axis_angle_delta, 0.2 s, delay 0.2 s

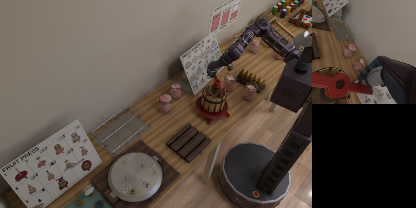R 474 101 267, 0 0 -100, 92 38 0, 0, tips 13 34 105, 20 40 105, 5 42 106, -8 34 55, -18 33 49. Base. Camera 9 1264 1331, 41 -54 -74, -79 -61 0

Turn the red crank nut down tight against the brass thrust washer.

position: -7.4 -3.5 0.0; rotation: -0.96 0.14 -0.23 0.2; thumb: 0.1 0.4 -0.1; index: 0.0 0.1 0.0; middle: 0.0 -0.1 -0.1; ring: 0.0 0.0 -0.1; little: -0.1 0.0 -0.1
base: 0.0 0.0 0.0
